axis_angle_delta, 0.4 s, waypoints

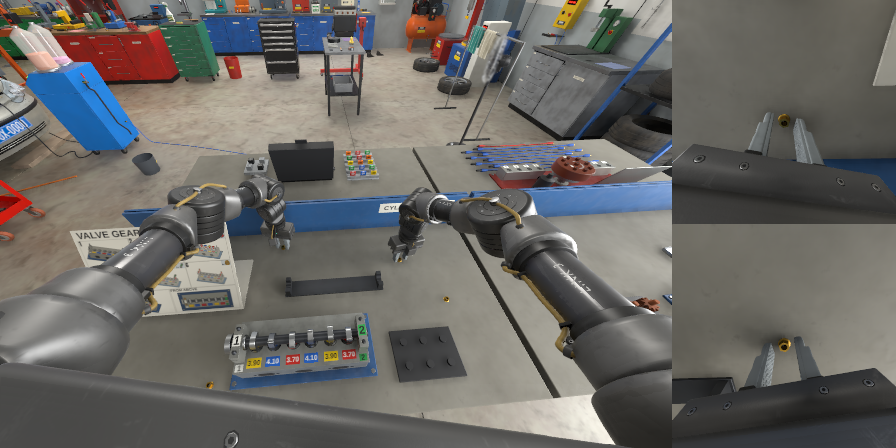R 619 -183 14, 0 0 -100, 37 -93 0, 30. L 626 275 15, 0 0 -100, 6 100 0, 29. Base. Camera 128 9 736, 66 7 -75, 11 -99 0

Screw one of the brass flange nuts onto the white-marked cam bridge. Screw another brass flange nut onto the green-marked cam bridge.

right position: 0.0 0.0 -0.5; gripper: 0.8
left position: 0.1 0.0 -0.6; rotation: 0.59 -0.77 -0.25 0.1; gripper: 0.7
base: 0.0 0.0 0.0
